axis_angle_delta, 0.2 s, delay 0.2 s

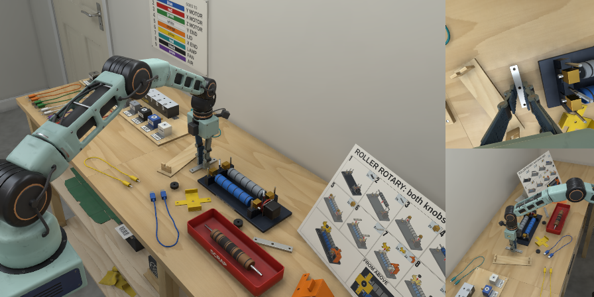R 656 221 23, 1 0 -100, 3 -100 0, 17. Base. Camera -72 -739 888, 54 63 -56, 77 -64 2

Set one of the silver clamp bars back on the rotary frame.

position: -0.1 -1.6 4.6; gripper: 0.0
base: 0.0 0.0 0.0
